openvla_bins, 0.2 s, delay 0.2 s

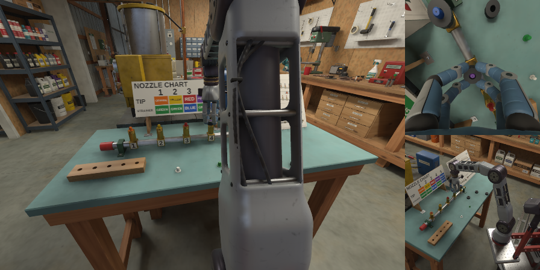R 37 -64 679, 2 90 44, -22 44 -87, 10, tips 18 -13 145, 18 13 145, -18 13 146, -18 -13 146. Base. Head -47 27. Camera 366, 0 -89 -46

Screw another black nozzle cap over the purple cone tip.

128 129 128 128 128 128 0 129 129 127 128 128 128 128 127 127 128 129 127 128 128 128 128 128
